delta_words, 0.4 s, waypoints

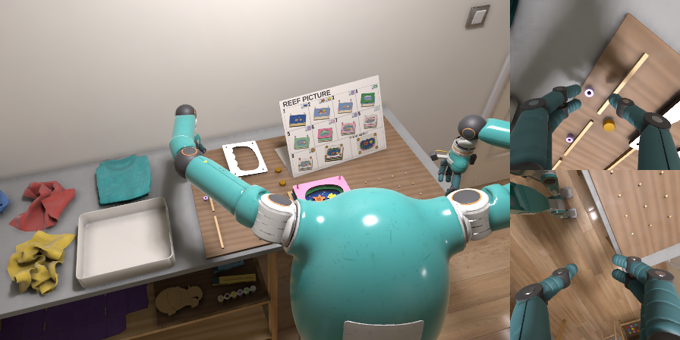R 574 987 901, -1 100 -1, 14 1 99, 49, tips 0 -34 145, 12 32 146, -12 32 146. L -279 1108 1153, -3 100 -3, 71 4 70, 39, tips 0 28 145, 12 -27 147, -12 -27 147. Base. Camera 1174, -3 71 71, 100 4 0

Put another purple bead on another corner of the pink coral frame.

R right 2 up 1 tipaway 0 open 1t500500500i500499500m500500500 L down 4 near 2 close 2t500498500i500503500m500503500 B500500500
